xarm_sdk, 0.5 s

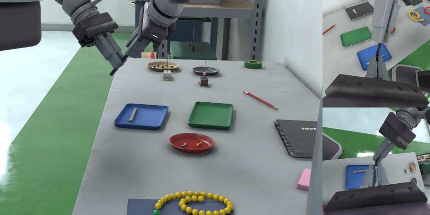R 468 -72 974, 10 70 -70, 63 50 59, 13. L 473 -19 936, 10 -71 -70, -99 0 -14, 6. Camera -375 -872 1201, 73 61 -30, 65 -76 3
right.set_servo_cartesian([468.1, -71.6, 974.4, 139.7, -23.1, 146.9])
right.set_gripper_position(118)
left.set_servo_cartesian([472.7, -18.5, 935.7, -168.8, -44.8, -97.9])
left.set_gripper_position(54)

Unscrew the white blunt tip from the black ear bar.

right.set_servo_cartesian([468.2, -71.3, 973.9, 193.0, -43.9, 64.0])
left.set_servo_cartesian([472.8, -18.7, 935.6, -168.8, -44.8, -97.9])
left.set_gripper_position(1)
